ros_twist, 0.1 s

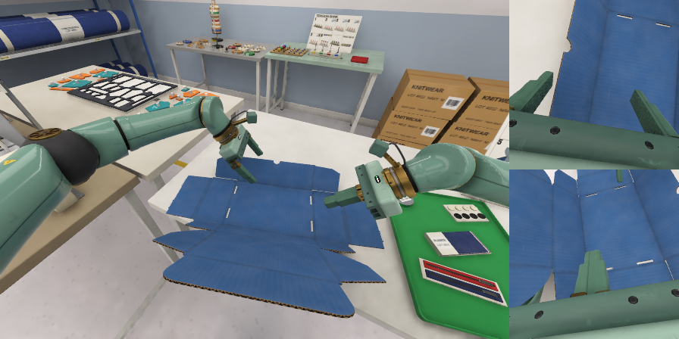R 476 -129 923, 3 76 -65, 100 -4 -1, 0. L 624 64 881, 1 -59 -81, -100 6 -6, 108. Base. Head 7 44. Camera 186 10 1287, 71 9 -69, 13 -99 0

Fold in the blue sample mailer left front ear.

right_twist: {linear: {x: 0.042, y: 0.218, z: -0.091}, angular: {x: -0.06, y: 0.03, z: 0.00}}
right_gripper: {position: 0.000}
left_twist: {linear: {x: 0.010, y: -0.011, z: 0.008}, angular: {x: 0.10, y: -0.03, z: 0.03}}
left_gripper: {position: 0.108}
cmd_vel: {linear: {x: 0.000, y: 0.000}, angular: {z: 0.00}}
head: {pan: 0.00, tilt: 0.00}
